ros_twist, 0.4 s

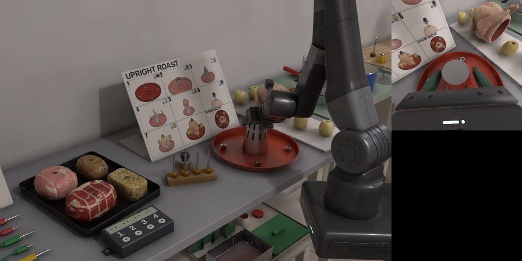R 290 -333 107, 15 -76 -63, -98 -20 0, 77. Camera 485 1054 763, 0 -89 -45, -100 -2 2

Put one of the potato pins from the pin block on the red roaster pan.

twist: {linear: {x: 0.001, y: 0.060, z: 0.067}, angular: {x: 0.20, y: -0.12, z: -0.35}}
gripper: {position: 0.077}
